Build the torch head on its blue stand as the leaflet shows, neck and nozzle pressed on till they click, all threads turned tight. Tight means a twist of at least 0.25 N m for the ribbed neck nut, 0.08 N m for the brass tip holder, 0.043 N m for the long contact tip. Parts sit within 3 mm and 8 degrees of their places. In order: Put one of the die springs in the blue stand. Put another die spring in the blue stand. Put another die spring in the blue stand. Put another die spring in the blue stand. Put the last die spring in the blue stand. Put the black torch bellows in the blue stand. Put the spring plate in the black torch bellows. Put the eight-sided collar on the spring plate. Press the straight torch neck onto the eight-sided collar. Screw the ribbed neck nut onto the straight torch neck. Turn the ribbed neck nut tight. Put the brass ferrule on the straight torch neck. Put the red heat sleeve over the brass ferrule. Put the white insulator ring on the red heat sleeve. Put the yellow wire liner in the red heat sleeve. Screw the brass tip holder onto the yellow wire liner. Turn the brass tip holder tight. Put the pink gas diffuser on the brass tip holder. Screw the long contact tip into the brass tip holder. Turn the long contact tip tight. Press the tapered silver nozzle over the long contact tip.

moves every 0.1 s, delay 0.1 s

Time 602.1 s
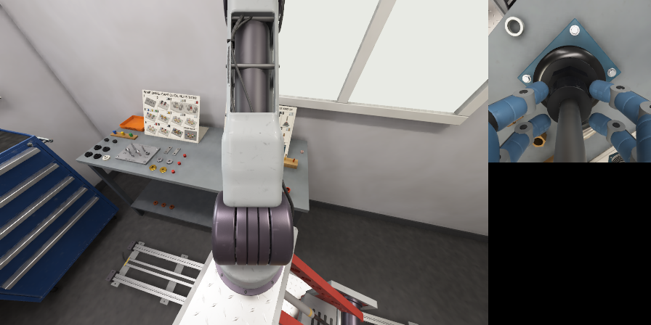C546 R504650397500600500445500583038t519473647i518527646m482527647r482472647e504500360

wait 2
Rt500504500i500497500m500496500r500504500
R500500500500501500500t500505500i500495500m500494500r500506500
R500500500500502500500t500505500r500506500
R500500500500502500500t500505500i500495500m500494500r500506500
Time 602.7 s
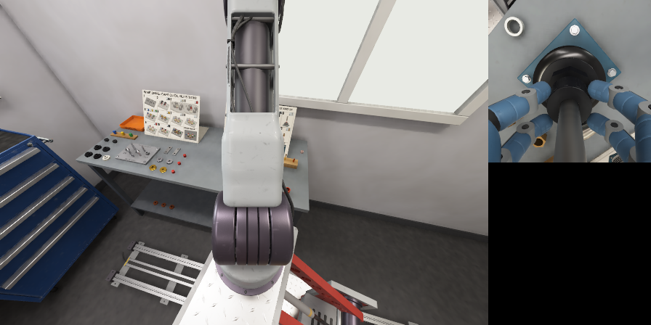C546 R504650397500600500446500584031t519477647i518524646m482523647r482476647e504500360

R500500500500503500500t500501500i500501500m500494500r500503500
R500500500500505500500t500502499i500499499m500498499r500503499
R500500500500510500500t500512495i500483494m500484493r500518493
R500500500500516500500t500521492i500471488m500472487r500529487
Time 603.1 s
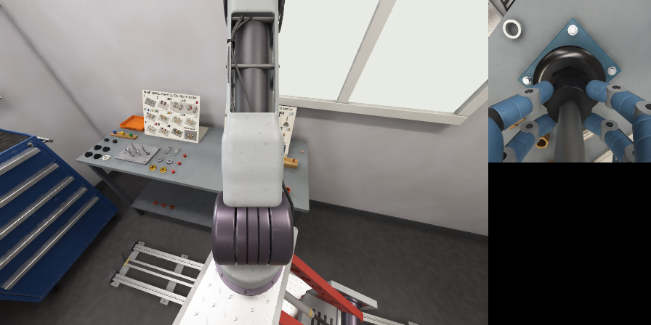C546 R504650397500600500449500586030t519477647i518524647m482521647r482478647e504500360

R500500500500526500500t500522491i500470487m500471486r500530486
R500499500500535500500
R500499500500540500500t499519492m500472487r500528487
R500499500500541500500t499520491i500471487
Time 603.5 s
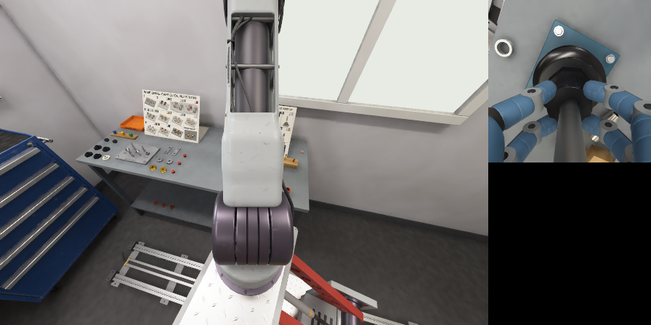C546 R505650397500600500483500598024t519481646i518521646m482519646r482481646e504500360

R500499500500541500500i500470486m500471486r500529486
R500499499501541501500
R500499499501541501500t499522490i500469485m500470485r500531485
R499499500500541500500i500468485m500469484r500531484
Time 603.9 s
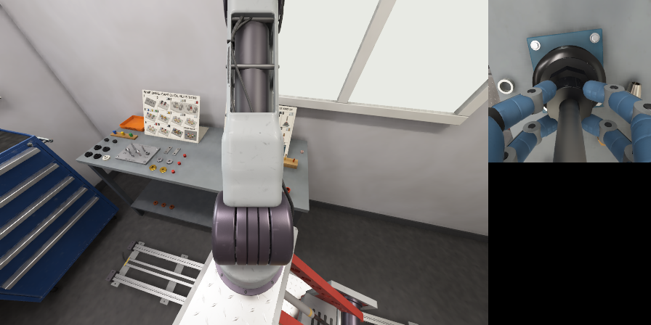C546 R505651397500600500548500588024t520481646i518521646m482518646r482482646e504500360

R499499500499541500500t499523490i500467484m500468484r500531484
R500499500500541500500t499524488i500465482m500466482r500533482
R500499500500536500500t499526487i500462479m500463479r500537479
R499499500500530500500t498527487m500463479
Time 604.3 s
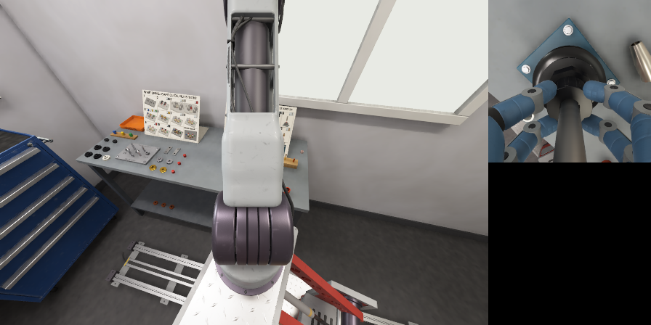C546 R505651397500600500585500553023t520481646i518520646m482518646r482482646e504500360

R500499500500523500500i500461479
R500499500501516500500
R500499500501509500500
hold
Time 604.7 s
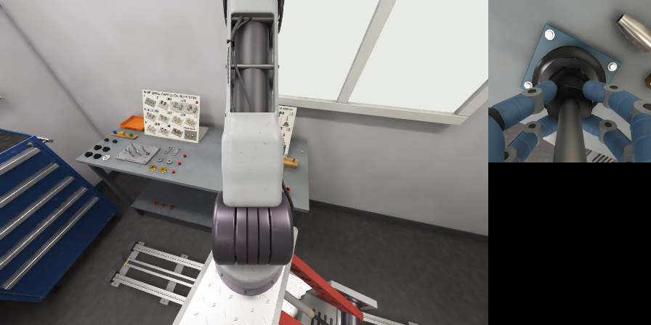C546 R504651397500600500598500521023t519481646i518520646m482518646r482482646e504500360

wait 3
R500498500
R500498500500501500500
hold
hold
R500498500500507500500
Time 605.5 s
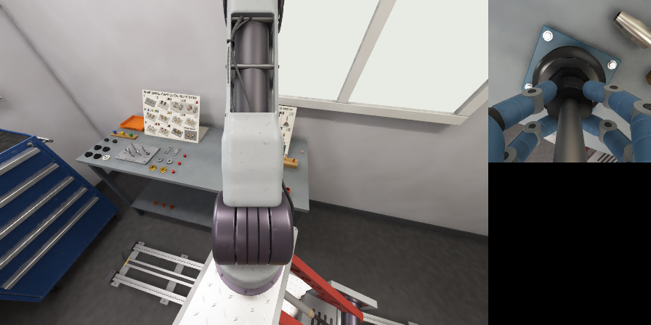C546 R504651397500600500598500518023t519481646i518520646m482518646r482482646e504500360

R500498500500514500500
R500498500500518500500i501462479m501462478r501537479
R500498500500518500500
R500498500500517500500i501462479m501462478r501537479
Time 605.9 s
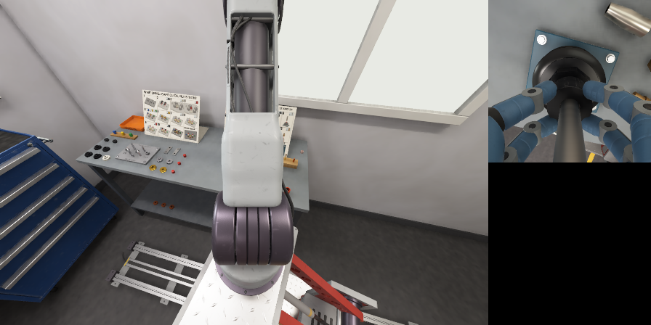C546 R504651397500600500600500497023t519481646i518520646m482518646r482482646e504500360

R500498500501516500500i501462479m501462478r501537479
R500498500501511500500i501462479m501462478r501537479
Rt498527486i501462479m501462478r501537479
Ri501462479m501462478r501537479
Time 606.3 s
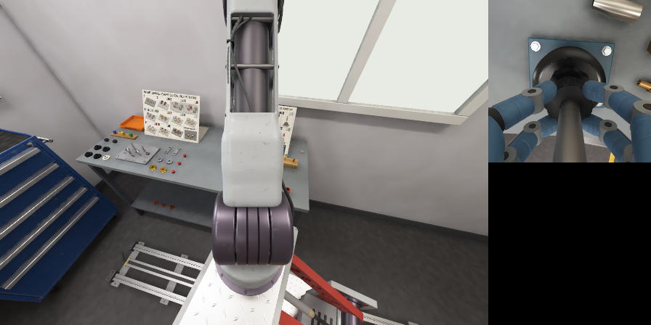C546 R504651397500600500599500483023t519481646i518520646m482518646r482482646e504500360

R500498500500502500500i501462479m501462478r501537479
Ri501462479m501462478r501537479
Rt499521491i501470486m501470486r501529486
Rt500507498i500489497m500489497r500511497
R500498500500501500500t500499500i500500501m500499500r500500501
R500499500500500500500i500501500m500500499r500500499
Rt500500499m500500499r500500499
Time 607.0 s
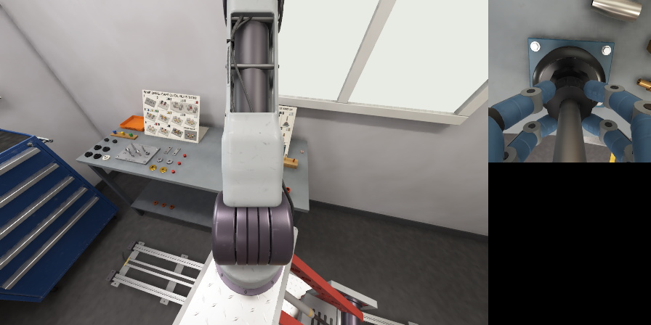C546 R504650397500600500599500483027t519479646i518522647m482520647r482481647e504500360

R500500500500499500500t500500499i500500499m500500499r500500499
Rt500498499i500501499m500502499r500498499
R500498500t499493500i500506500m500507500r500492500
R500495500t499489501i500511500m500512501r500487500
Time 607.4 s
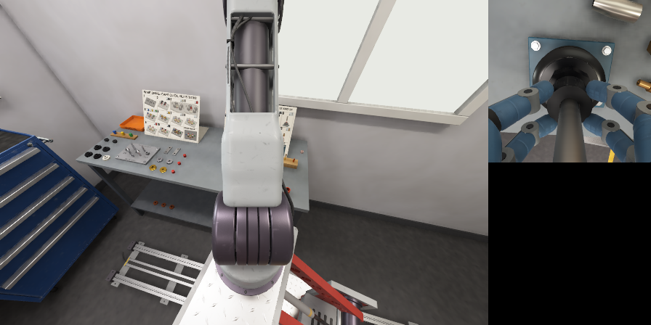C546 R504650397500600500599500484030t520477646i518524646m482522646r482479646e504500360

R500487500500501500500t499492501i500509500m500509501
R501476500500502500500t500497500i500503500r500495500
R503463500500498500500m500501500
R505454501500490500500
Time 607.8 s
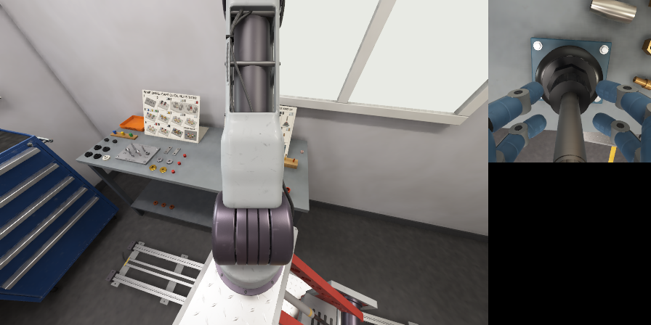C546 R504645397500600500599500483049t518468646i518533646m482532647r482467646e504496356

R508453502500478500500
R513457503500468500500
R520467504500463500500
R527478505500462500500
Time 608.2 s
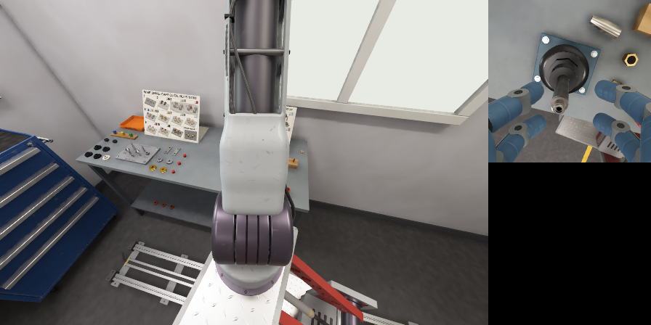C546 R508626398500600501599500511048t519468646i518532646m482532647r482467646e505485343

R530492507499462500500
R531503507500462499500
R529512507500461499500
R527515506500461499500
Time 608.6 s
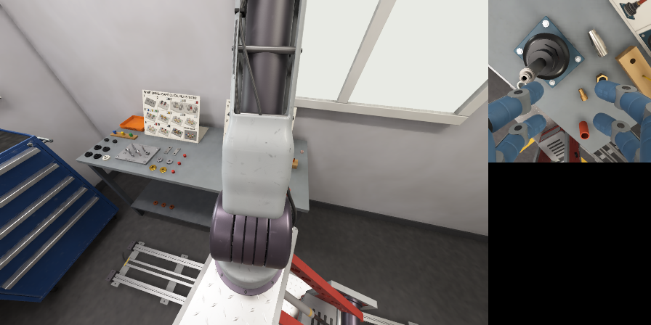C546 R520621400500600500579500562048t519468646i518532646m482532647r482467646e511485341

R525519506500462499500
R523520505500462500500
R521522505500462500500
R520524505500462499500
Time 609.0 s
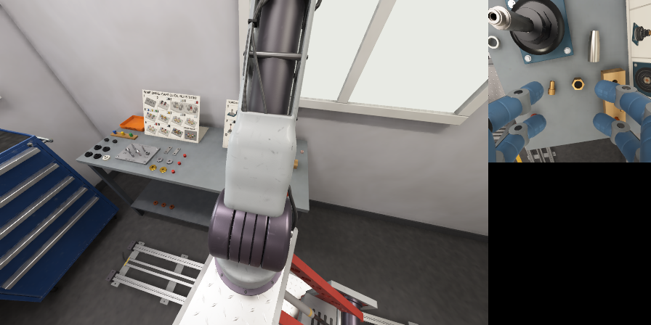C546 R531630403499600500527500596048t519468646i518532646m482532647r482467646e519491349

R518526505501462499500
R516527504501461500500
R514528503500461500500
R513531503500462499500
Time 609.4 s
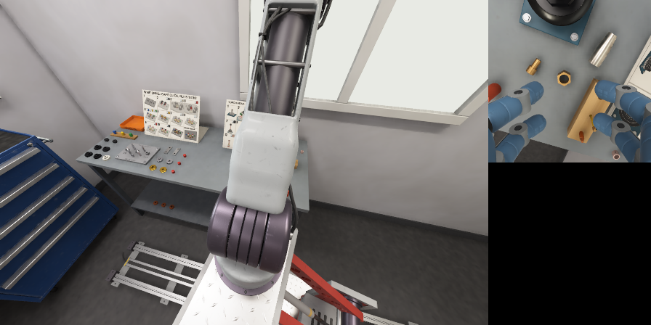C546 R538639404499600500479500598048t519468646i518532646m482532647r482467646e524497354

R511534502500462499500
R509535502501463499500
R507536502501465499500
R505534501500469500500
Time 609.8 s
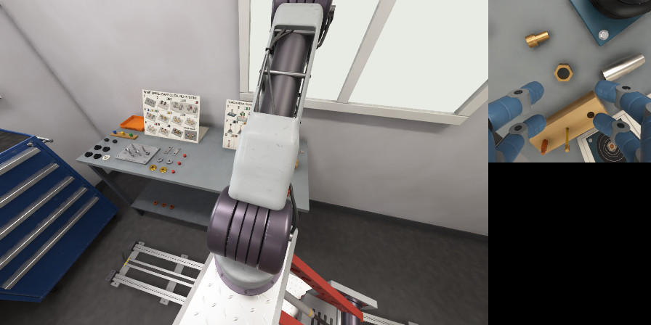C546 R543653406499600500431500572048t519468646i518532646m482532647r482467646e529507362

R503530501500475500500
R501524500500482500500
R500514500500490499500
R500505500
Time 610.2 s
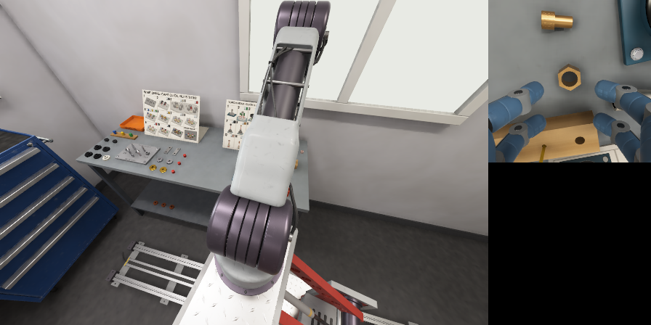C546 R544667406499600499408500540048t519468646i518532646m482532647r482467646e532518368

R500500500501500500500
hold
hold
R500503501500499500500t500501500i500499500m500498500r500501500
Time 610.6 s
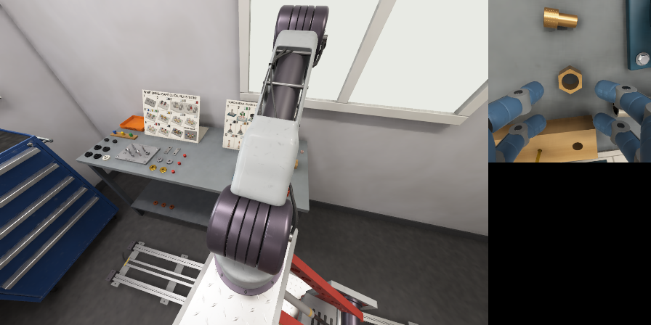C546 R544667406500600500408499539048t519468646i518532646m482532647r482467646e532518368

R500506501500498500500t500504500i500496500m500495500r500504500
R499510502
R499511502500499499500t500504500i500496500m500495500r500504500
R500512501t500504500i500496500m500495500r500504500
